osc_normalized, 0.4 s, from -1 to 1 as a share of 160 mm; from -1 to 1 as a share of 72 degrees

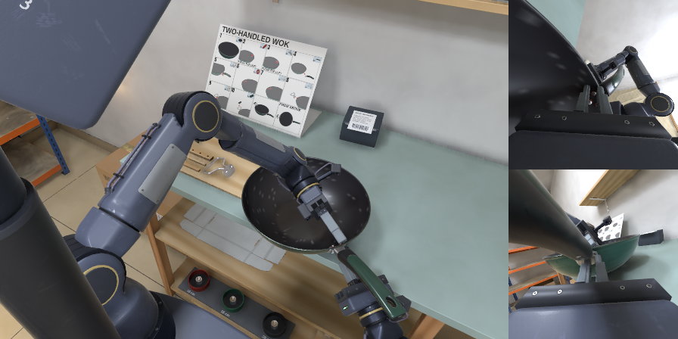R 441 -137 66, 59 76 27, 81 -57 -15, 7. L 464 -118 85, -46 -84 -28, -55 3 83, 13. Base. Camera -65 -205 746, 64 38 -67, 52 -86 0

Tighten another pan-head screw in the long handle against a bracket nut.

[0.000, 0.000, 0.000, 0.000, 0.000, 0.000, 0.92, 0.004, 0.005, -0.010, 0.180, 0.244, 0.116, 0.82, 0.000, 0.000, 0.000]
